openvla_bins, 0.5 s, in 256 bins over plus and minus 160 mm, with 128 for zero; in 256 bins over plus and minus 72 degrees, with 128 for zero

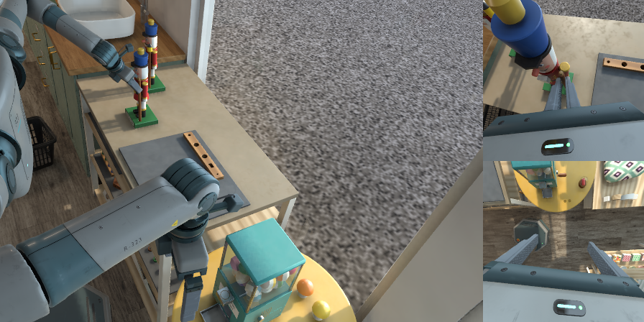R -118 228 750, -16 73 67, 33 68 -66, 128. L -439 -305 1668, 22 34 92, 77 52 -38, 10. Base. Camera 1168, 16 -73 -67

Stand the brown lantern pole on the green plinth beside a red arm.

128 128 128 128 128 128 255 126 134 134 128 128 128 0 128 128 128
